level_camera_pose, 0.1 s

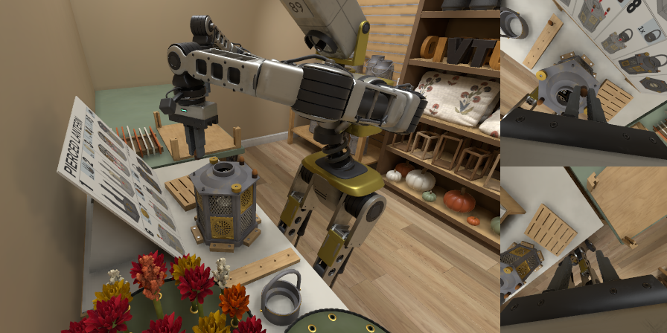R -157 232 987, 0 100 0, -1 0 100, 45. L -128 283 593, 1 100 -1, -83 1 55, 14. Base. Camera 546, 0 48 88, 100 0 0
R461558497500600500499500600045 L468571398501600499417501555014 B500500500

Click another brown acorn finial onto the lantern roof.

L463578405500600499417500555000
